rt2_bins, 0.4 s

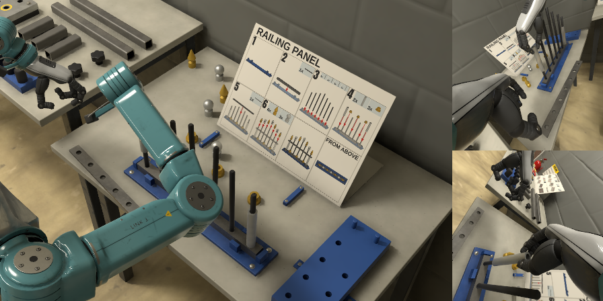R 538 45 209, 24 -13 -96, 51 86 1, 12, tips 15 34 124, 24 62 125, 6 60 126. L 457 237 171, -15 -21 -97, -82 58 0, 23, tips 17 -20 106, 16 -74 108, 6 -43 74. Base. Camera -44 -760 1117, 51 47 -73, 67 -74 0

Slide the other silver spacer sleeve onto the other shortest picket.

0 128 128 88 128 128 128 255 128 128 128 128 128 128 128 128 128 128 128 128 128 128 128 193 128 128 128 128 128 128 128 128 128 128 128 128
